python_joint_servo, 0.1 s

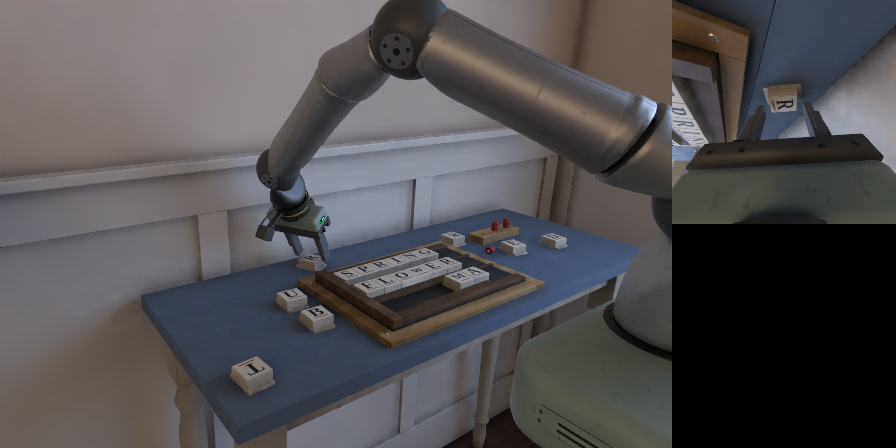R joints -38 59 -27 79 -10 44 -86, 663 128 835, 22 -44 -87, 89 45 0, 54. Torso joints 521. Base. Camera -154 639 1212, 78 -55 -31, -57 -82 1
arm.servo_j([-0.664, 1.026, -0.471, 1.385, -0.174, 0.759, -1.502])
arm.gripper.move(0.054)
torso.move(0.521)
base.move(0.000, 0.000, 0.000)

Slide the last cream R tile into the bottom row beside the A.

arm.servo_j([-0.662, 1.039, -0.467, 1.386, -0.177, 0.743, -1.500])
